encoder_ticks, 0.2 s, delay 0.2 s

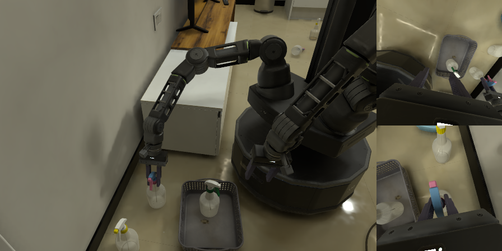R joints 38 82 45 66 -71 43 -27, 662 -202 158, 23 25 -94, 72 -69 0, 30. L joints -23 23 -22 127 2 31 54, 414 129 360, 1 -22 -98, 80 -59 13, 62. Torso joints 58. Camera 927 495 1072, -42 -65 -64, -83 55 -2
2481,2982,2554,2795,1237,2533,1745,30,1786,2311,1794,3495,2072,2403,2657,62,58

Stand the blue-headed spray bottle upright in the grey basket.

2494,2886,2602,2892,1248,2589,1772,23,1786,2311,1794,3495,2072,2402,2657,62,58
